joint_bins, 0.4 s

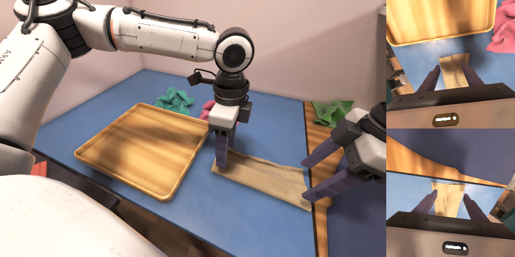R joints 111 32 -106 97 114 -75 -36, 456 -82 59, -2 19 -98, -99 -12 0, 84. L joints 113 36 -106 108 109 -79 -16, 425 118 58, 1 -8 -100, 99 12 0, 68. Torso joints 202. Base. Head 32 42. Camera 140 44 398, 63 39 -67, 53 -85 0

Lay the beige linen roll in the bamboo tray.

123 144 127 147 122 141 130 167 128 134 120 144 122 137 135 136 127 128 128 128 128 128
